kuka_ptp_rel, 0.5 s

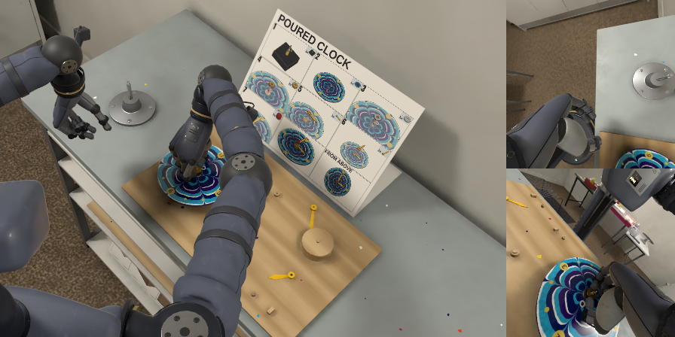R joints 83 15 -99 34 122 -106 -134, 580 -176 39, -2 1 -100, -90 43 3, 7, tips 17 31 106, 18 62 107, 6 44 68, -10 40 61, -21 39 54. L joints 88 17 -80 72 84 -100 139, 599 38 147, -5 -57 -82, -7 -81 58, 32, tips 15 -23 124, 24 -70 125, 6 -70 125, -10 -41 66, -22 -39 60. Torso joints 632. Base. Camera -191 -281 1112, 60 -2 -80, 5 -100 6

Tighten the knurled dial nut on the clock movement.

R: PTP_REL {A1 -0.74, A2 24.33, A3 2.23, A4 35.37, A5 2.90, A6 41.96, A7 55.54}
R: GRIP(0.0)
R: SET_index({index_x 0.0, index_y -0.1, index_z 1.0})
R: SET_middle({middle_x 0.0, middle_y 0.1, middle_z -3.8})
R: SET_ring({ring_x 0.1, ring_y 0.9, ring_z -3.2})
R: SET_little({little_x -0.4, little_y 1.5, little_z -2.6})
L: PTP_REL {A1 -0.27, A2 0.13, A3 -0.10, A4 0.09, A5 -0.15, A6 0.28, A7 -0.06}
L: GRIP(32.3)
SET_torso({t1 2.8})
